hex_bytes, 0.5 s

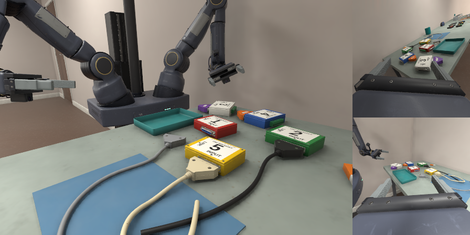R -294 71 513, 100 7 7, 8 -13 -99, 110. L 203 98 819, -2 7 -100, -91 40 4, 110. Camera 1007, -1 31 95, 100 2 0

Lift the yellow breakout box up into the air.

874977AE095C60E7B358785C8A9B4B6697757BC000
